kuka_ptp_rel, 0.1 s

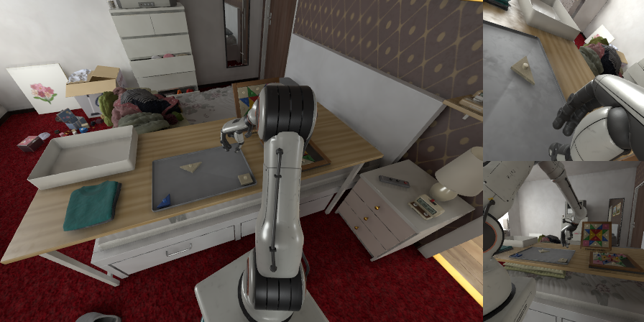R joints 32 28 96 35 57 -113, 647 -202 88, 4 2 -100, 83 55 4, 22, tips 22 45 177, 34 88 178, 9 88 178, -14 57 94, -30 55 85. Torso joints 460. Base. Camera 11 115 728, 60 -35 -72, -50 -86 0

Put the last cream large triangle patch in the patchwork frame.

PTP_REL {A1 -2.13, A2 -0.01, A3 0.03, A4 -0.03, A5 0.01, A6 0.26}
GRIP(22.1)
